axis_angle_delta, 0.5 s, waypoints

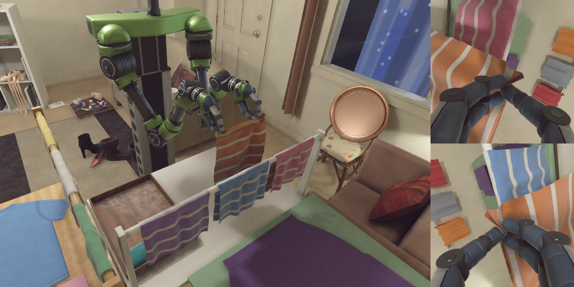R 678 -83 461, 83 1 -56, -55 17 -81, 0, tips 0 -7 146, 12 9 147, -12 7 148. L 677 98 462, 83 0 -56, 55 17 82, 0, tips 0 7 145, 12 -4 147, -12 -4 147. Base. Camera 1304 -609 1004, -63 50 -59, 60 80 5

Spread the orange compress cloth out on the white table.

right position: 3.3 -0.1 -1.3; rotation: -0.36 -0.93 0.00 0.9; thumb: 0.0 2.1 -1.2; index: 0.0 -1.5 -0.7; middle: 0.0 -1.9 -0.9
left position: 3.2 -0.3 -1.2; rotation: 0.24 -0.95 0.20 0.9; thumb: 0.0 -2.3 -1.3; index: 0.0 1.7 -0.9; middle: 0.0 1.8 -0.9
base: 0.0 0.0 0.0
